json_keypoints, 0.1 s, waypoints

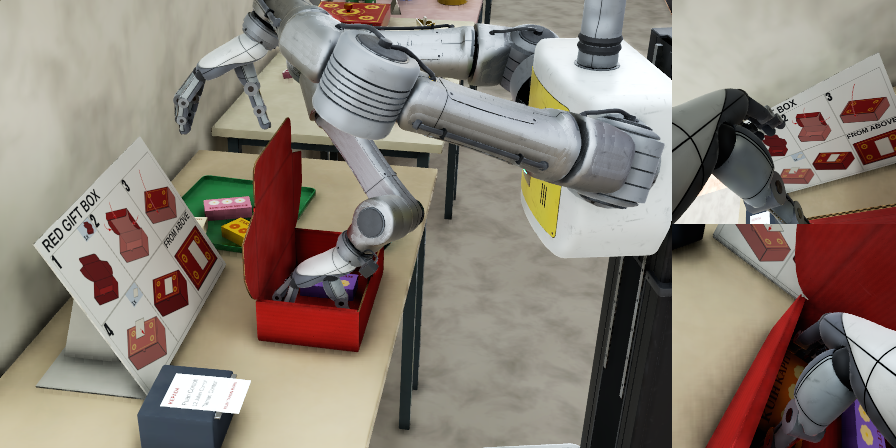R 496 18 23, 1 0 -100, 96 -26 1, 102, tips 9 -9 133, 25 110 136, 7 108 135, -11 109 132. L 629 -20 384, 0 0 -100, -100 0 0, 104, tips 9 10 133, 25 -112 135, 6 -113 135, -11 -113 131. Base. Camera 533 1316 895, -5 -88 -46, -100 6 0
{"right": {"points": [494.9, 17.4, 142.9, 437.6, 33.9, 22.3, 555.0, 1.8, 23.6], "thumb": [9.0, -8.6, 133.1], "index": [24.7, 110.3, 135.5], "middle": [6.8, 108.4, 135.5], "ring": [-11.1, 108.7, 131.5]}, "left": {"points": [629.7, -19.8, 503.8, 567.6, -19.6, 383.9, 691.3, -19.6, 383.6], "thumb": [8.8, 9.9, 133.1], "index": [24.9, -112.5, 134.8], "middle": [6.5, -112.6, 135.3], "ring": [-11.4, -113.2, 131.3]}, "base": [0.0, 0.0, 0.000]}

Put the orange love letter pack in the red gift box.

{"right": {"points": [497.1, 18.0, 143.1, 436.7, 33.5, 23.5, 555.5, 2.0, 22.6], "thumb": [9.1, -9.2, 133.0], "index": [25.0, 110.5, 135.8], "middle": [6.8, 111.3, 135.5], "ring": [-11.0, 111.4, 131.5]}, "left": {"points": [630.3, -20.1, 503.4, 568.2, -19.9, 383.5, 691.9, -19.9, 383.3]}, "base": [0.1, -0.6, 0.000]}
